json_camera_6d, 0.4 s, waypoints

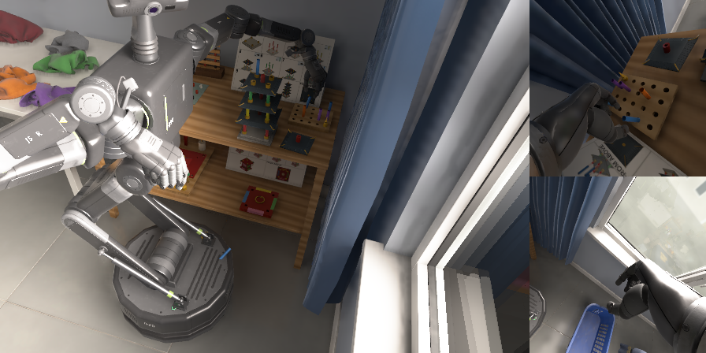R -206 12 816, -8 71 70, 98 16 -6, 23, tips 15 20 125, 15 73 125, 7 44 74, -10 40 66, -22 39 59. L 199 -362 1676, -10 69 72, -64 -60 48, 23, tips 15 -20 125, 15 -73 125, 7 -43 74, -10 -40 66, -21 -39 60. Base. Camera 1757, 8 -71 -70
{"right": {"position": [-0.206, 0.012, 0.816], "rotation": [0.159, -0.680, 0.716, 0.984, 0.165, -0.062], "gripper": 0.023, "thumb": [0.015, 0.020, 0.125], "index": [0.015, 0.073, 0.125], "middle": [0.007, 0.044, 0.074], "ring": [-0.010, 0.040, 0.066], "little": [-0.022, 0.039, 0.059]}, "left": {"position": [0.199, -0.362, 1.676], "rotation": [-0.758, 0.416, -0.502, -0.644, -0.596, 0.479], "gripper": 0.023, "thumb": [0.015, -0.020, 0.125], "index": [0.015, -0.073, 0.125], "middle": [0.007, -0.043, 0.074], "ring": [-0.010, -0.040, 0.066], "little": [-0.021, -0.039, 0.060]}, "base": [0.000, 0.000, 0.000]}

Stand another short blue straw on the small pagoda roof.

{"right": {"position": [-0.206, 0.012, 0.816], "rotation": [0.159, -0.681, 0.714, 0.984, 0.165, -0.062], "gripper": 0.023, "thumb": [0.015, 0.020, 0.125], "index": [0.015, 0.074, 0.125], "middle": [0.007, 0.044, 0.074], "ring": [-0.010, 0.040, 0.066], "little": [-0.021, 0.039, 0.059]}, "left": {"position": [0.197, -0.343, 1.695], "rotation": [-0.758, 0.416, -0.502, -0.644, -0.597, 0.479], "gripper": 0.009, "thumb": [0.015, -0.030, 0.125], "index": [0.015, -0.064, 0.126], "middle": [0.007, -0.043, 0.074], "ring": [-0.010, -0.040, 0.066], "little": [-0.021, -0.039, 0.060]}, "base": [0.000, 0.000, 0.000]}
